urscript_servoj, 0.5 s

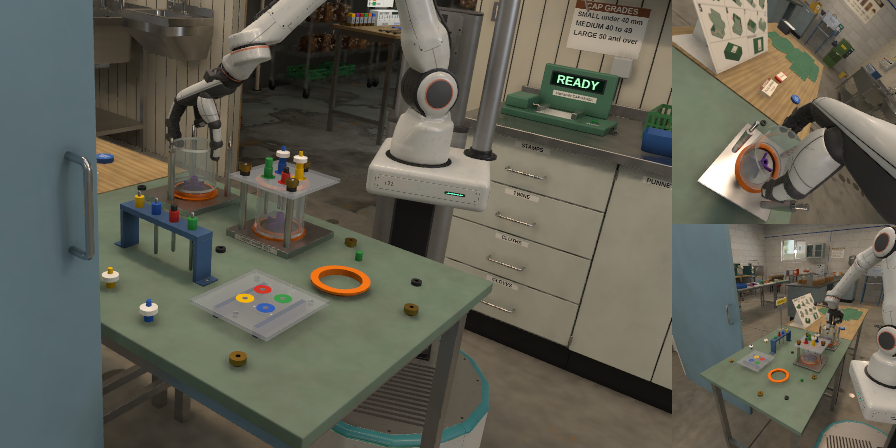R joints 62 16 119 -68 37 86, 245 -533 136, 0 0 -100, -34 -94 0, 102, tips 21 3 177, 34 127 178, 9 127 178, -14 60 79, -31 59 72. Torso joints 540. Base. Camera 1745 91 611, -92 -16 -37, -21 97 11
servoj([1.0841, 0.2738, 2.0819, -1.1814, 0.6445, 1.4947])
rq_move(63)
set_thumb([0.021, 0.003, 0.177])
set_index([0.034, 0.127, 0.178])
set_middle([0.009, 0.127, 0.178])
set_ring([-0.014, 0.060, 0.079])
set_little([-0.031, 0.059, 0.072])
set_torso([0.540])
set_base([0.000, 0.000, 0.0000])

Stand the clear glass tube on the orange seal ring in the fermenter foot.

servoj([1.0826, 0.2909, 2.0868, -1.2091, 0.6318, 1.5362])
rq_move(90)
set_thumb([0.022, 0.035, 0.176])
set_index([0.033, 0.110, 0.178])
set_middle([0.009, 0.111, 0.176])
set_ring([-0.014, 0.061, 0.079])
set_little([-0.030, 0.059, 0.072])
set_base([0.000, 0.000, 0.0001])
